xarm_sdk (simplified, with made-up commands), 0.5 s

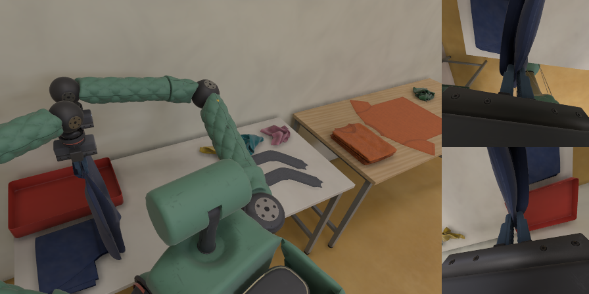R 694 36 1291, -1 0 -100, 35 94 -1, 8. L 562 88 1291, 0 0 -100, -35 -94 0, 8. Base. Camera -188 267 1990, 51 -56 -65, -69 -72 9
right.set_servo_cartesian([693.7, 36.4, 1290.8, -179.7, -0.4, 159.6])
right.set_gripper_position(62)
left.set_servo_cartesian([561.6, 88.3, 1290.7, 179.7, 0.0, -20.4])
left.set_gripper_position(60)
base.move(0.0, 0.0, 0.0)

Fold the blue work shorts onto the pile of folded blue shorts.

right.set_servo_cartesian([706.7, 64.9, 1289.7, -179.8, -0.3, 164.6])
right.set_gripper_position(43)
left.set_servo_cartesian([570.4, 104.0, 1289.6, 180.0, -0.2, -15.1])
left.set_gripper_position(39)
